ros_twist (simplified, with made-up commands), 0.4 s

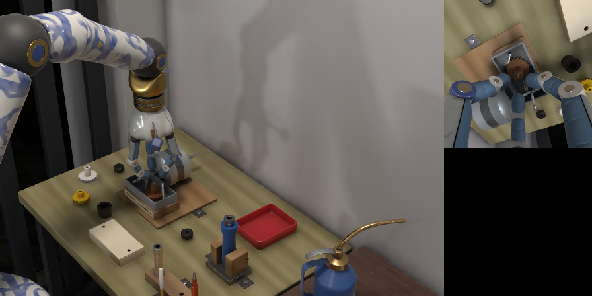R 527 204 101, -1 0 -100, -62 79 0, 23, tips 0 -19 147, 17 10 147, -17 10 147. Base. Camera -40 -891 950, 47 70 -55, 83 -56 0

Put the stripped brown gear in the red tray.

twist: {linear: {x: 0.002, y: 0.002, z: -0.051}, angular: {x: 0.00, y: 0.00, z: 0.00}}
gripper: {position: 0.024}
thumb: {thumb_x: 0.000, thumb_y: 0.000, thumb_z: 0.000}
index: {index_x: 0.000, index_y: 0.000, index_z: 0.000}
middle: {middle_x: 0.000, middle_y: 0.000, middle_z: 0.000}
cmd_vel: {linear: {x: 0.000, y: 0.000}, angular: {z: 0.000}}
